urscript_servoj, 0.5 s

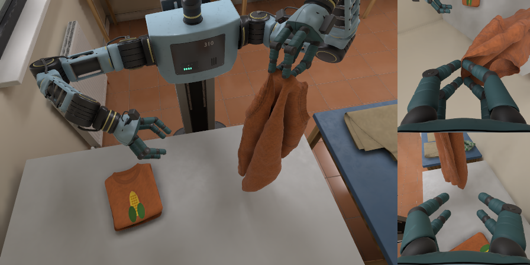R joints 123 83 -105 118 132 -58 51, 450 -190 1170, 30 75 -60, 94 -35 2, 50, tips 19 -33 131, 19 33 131, -19 34 131, -19 -34 131. L joints 98 38 -35 96 94 -98 -13, 469 118 1380, 49 -61 -62, -2 71 -71, 0, tips 19 4 132, 19 -11 132, -19 -8 132, -19 7 132. Torso joints 713. Base. Camera 810 -125 1753, -53 7 -84, 23 97 -6
servoj([2.1412, 1.4418, -1.8393, 2.0553, 2.3039, -1.0180, 0.8818]) # right
rq_move(140) # right
set_thumb([0.019, -0.033, 0.131]) # right
set_index([0.019, 0.033, 0.131]) # right
set_middle([-0.019, 0.034, 0.131]) # right
set_ring([-0.019, -0.034, 0.131]) # right
servoj([1.7090, 0.6666, -0.6064, 1.6834, 1.6458, -1.7100, -0.2278]) # left
rq_move(255) # left
set_thumb([0.019, 0.004, 0.132]) # left
set_index([0.019, -0.011, 0.132]) # left
set_middle([-0.019, -0.008, 0.132]) # left
set_ring([-0.019, 0.007, 0.132]) # left
set_torso([0.713])
set_base([0.000, 0.000, 0.0000])

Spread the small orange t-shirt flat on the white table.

rq_move(139) # right
set_index([0.019, 0.034, 0.131]) # right
servoj([1.7790, 0.6124, -0.6584, 1.6375, 1.6068, -1.7866, -0.6088]) # left
set_thumb([0.019, -0.026, 0.111]) # left
set_index([0.019, 0.030, 0.101]) # left
set_middle([-0.019, 0.033, 0.100]) # left
set_ring([-0.019, -0.033, 0.100]) # left
set_base([0.000, 0.000, 0.0002])
